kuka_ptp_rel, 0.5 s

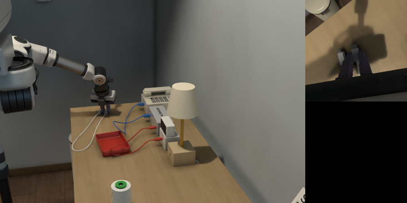R joints -100 101 115 98 104 56 106, 558 505 765, 13 34 -93, 93 -36 -1, 15. Torso joints 590. Base. Camera 430 -1141 1494, 20 90 -38, 98 -21 0

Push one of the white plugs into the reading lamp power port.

PTP_REL {A1 -4.03, A2 6.82, A3 -7.65, A4 6.42, A5 -7.13, A6 3.60, A7 6.14}
GRIP(7.7)
